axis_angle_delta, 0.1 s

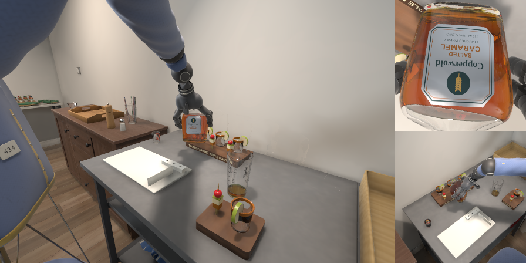R 778 59 171, 31 41 -86, -85 52 -6, 115, tips 0 -72 177, 15 65 178, -15 67 178. Base. Camera 529 -701 401, 31 90 -32, 95 -32 1

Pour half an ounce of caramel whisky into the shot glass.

position: -3.4 3.1 -0.6; rotation: -0.52 0.41 0.75 3.3; gripper: 10.0; thumb: 0.0 3.1 0.0; index: 0.0 -2.6 0.0; middle: 0.0 -2.5 0.0
